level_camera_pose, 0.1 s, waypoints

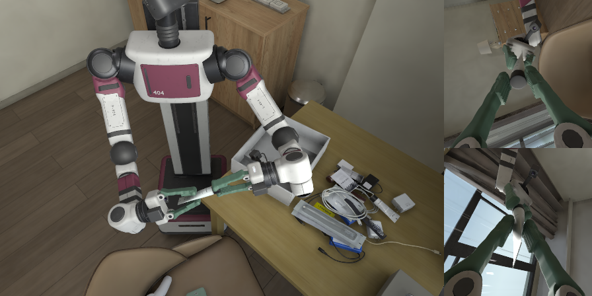R -77 741 413, 94 -29 15, -33 -82 47, 14. L -7 719 427, -95 28 -14, 27 96 11, 22. Camera 983, 0 79 62, 100 0 0
R481685353594471515467418547014 L498680357405528486527596511022

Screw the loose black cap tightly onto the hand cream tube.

R481685353594471517473405485009 L498680357406530485533580450012
